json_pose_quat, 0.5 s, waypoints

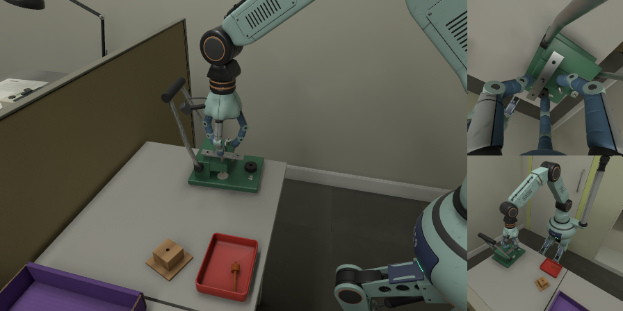R 524 -84 120, 1 0 -100, 6 -100 0, 44, tips 0 -30 146, 26 15 146, -26 15 146. Base. Camera 325 568 557, 21 -79 -57, -97 -26 0
{"arm": {"position": [0.524, -0.084, 0.120], "rotation": [0.000, 0.999, 0.032, 0.004], "gripper": 0.044, "thumb": [0.000, -0.030, 0.146], "index": [0.026, 0.015, 0.146], "middle": [-0.026, 0.015, 0.146]}, "base": [0.000, 0.000, 0.000]}

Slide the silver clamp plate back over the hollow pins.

{"arm": {"position": [0.524, -0.084, 0.098], "rotation": [0.004, 1.000, 0.029, 0.000], "gripper": 0.026, "thumb": [0.000, -0.019, 0.146], "index": [0.016, 0.009, 0.146], "middle": [-0.017, 0.009, 0.146]}}
